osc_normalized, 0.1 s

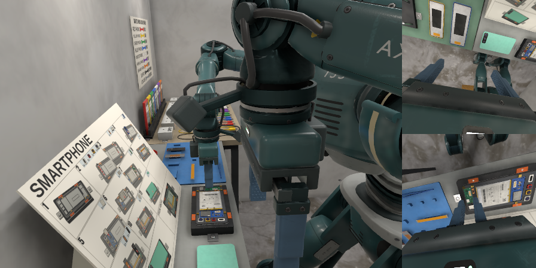R 358 -93 868, 0 1 -100, -2 100 1, 20. L 301 315 1051, 0 0 -100, 0 -100 0, 110. Base. Camera 368 562 1248, 1 -94 -35, -100 1 -5

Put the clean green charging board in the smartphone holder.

[0.021, -0.057, 0.031, -0.002, -0.001, 0.182, 0.69, 0.000, 0.000, 0.000, 0.000, 0.000, 0.000, -1.00, 0.000, 0.000, 0.000]
